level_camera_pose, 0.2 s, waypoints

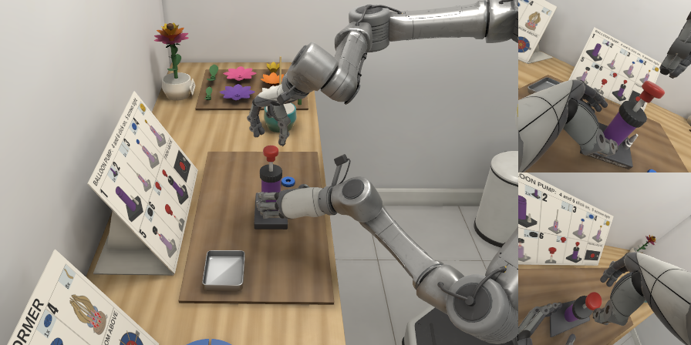R 14 656 1080, 0 100 0, -72 0 69, 54, tips 13 16 134, 26 86 135, 7 86 135, -11 43 71. L 35 797 1032, -32 50 80, 93 0 37, 69, tips 12 -8 134, 25 -94 136, 6 -93 135, -11 -94 131. Base. Camera 906, -1 58 82, 100 2 0
R503664520500600500428500569054t500500500i500500500m500500500r500500500 L509699508468550580593500537069t500500500i500500500m500500500r500500500 B500500500

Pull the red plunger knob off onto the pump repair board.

R503671520500600500428500569049t500501500i500499500m500499500r500501500 L506703515468550580593500537064t500498500i500502500m500501500r500502500 B500501500
